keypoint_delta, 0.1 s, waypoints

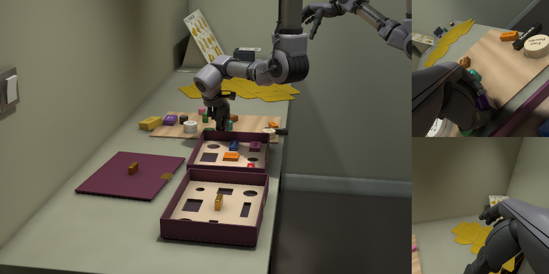R 358 342 2172, -56 82 6, -43 -36 83, 96, tips 15 -12 123, 26 105 124, 5 106 125, -16 106 122, -40 102 103. L 52 638 1886, -1 100 0, -32 0 -95, 25, tips 15 -28 124, 22 -68 125, 5 -68 125, -11 -40 62, -27 -37 56. Base. Camera 676, 0 33 94, 100 0 0

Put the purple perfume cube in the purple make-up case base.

R500499500 L499460500507500514497500486t501489498i499505499m500505498r500500497l500500497 B501500500
